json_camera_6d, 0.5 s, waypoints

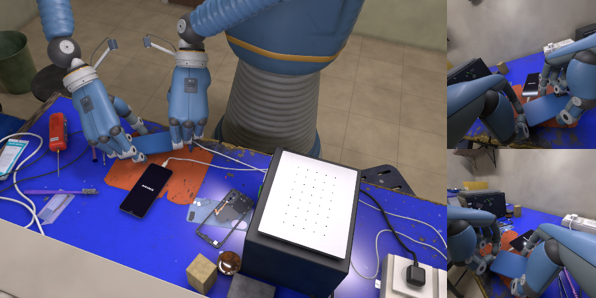R -241 -16 1027, 49 49 72, 12 78 -61, 48, tips 28 24 198, 27 125 200, 11 70 119, -18 65 106. L -134 -28 1033, -16 65 74, -12 -76 64, 0, tips 31 -59 177, 33 -89 179, 11 -72 101, -19 -69 90. Camera 829, 2 -62 -79
{"right": {"position": [-0.241, -0.016, 1.027], "rotation": [0.865, -0.386, -0.321, 0.121, 0.780, -0.614], "gripper": 0.048, "thumb": [0.028, 0.024, 0.198], "index": [0.027, 0.125, 0.200], "middle": [0.011, 0.070, 0.119], "ring": [-0.018, 0.065, 0.106]}, "left": {"position": [-0.134, -0.028, 1.033], "rotation": [-0.979, -0.014, -0.202, -0.121, -0.759, 0.639], "gripper": 0.000, "thumb": [0.031, -0.059, 0.177], "index": [0.033, -0.089, 0.179], "middle": [0.011, -0.072, 0.101], "ring": [-0.019, -0.069, 0.090]}}

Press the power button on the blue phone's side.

{"right": {"position": [-0.242, -0.015, 1.030], "rotation": [0.866, -0.383, -0.321, 0.118, 0.781, -0.614], "gripper": 0.030, "thumb": [0.027, 0.029, 0.193], "index": [0.026, 0.122, 0.197], "middle": [0.011, 0.070, 0.119], "ring": [-0.018, 0.065, 0.106]}, "left": {"position": [-0.134, -0.028, 1.033], "rotation": [-0.979, -0.015, -0.202, -0.121, -0.759, 0.639], "gripper": 0.000, "thumb": [0.030, -0.066, 0.173], "index": [0.034, -0.081, 0.175], "middle": [0.011, -0.072, 0.101], "ring": [-0.019, -0.069, 0.090]}}
